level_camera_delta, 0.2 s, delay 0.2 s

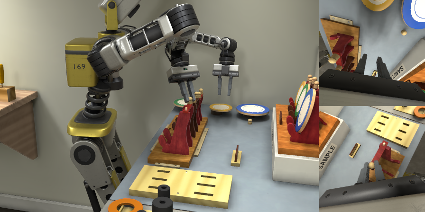R 112 430 1403, 24 84 -49, -90 0 -43, 16. L 284 487 1679, -8 95 -30, 97 0 -25, 29. Base. Camera 640, 0 31 95, 100 0 0

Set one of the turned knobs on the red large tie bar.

R500502500500501500517 L500500500500500500500 B500500500
